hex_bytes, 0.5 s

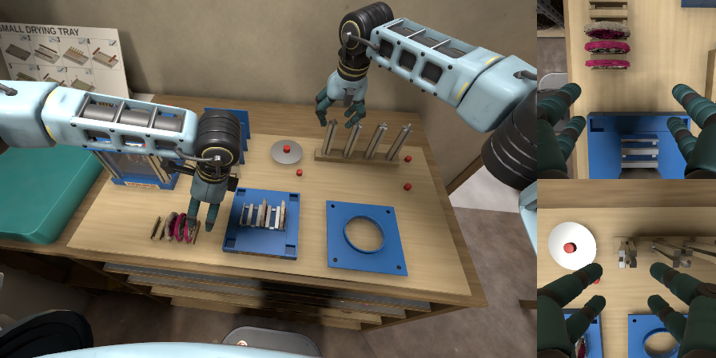R 172 409 488, 2 99 14, 99 0 -12, 43, tips 19 -30 131, 19 30 131, -19 30 131, -19 -30 131. L -138 474 273, -29 96 4, 12 -1 99, 85, tips 19 51 131, 19 -51 132, -19 -51 131, -19 51 131. Base. Head 7 54. Camera 1461, 0 81 59, 100 0 0

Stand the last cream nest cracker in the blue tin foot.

7FC7F77FD8008008009B7800800800800800800800800800800800800B40703B3A80385A7E93BF800800800800800800800800800800800800800800800800800
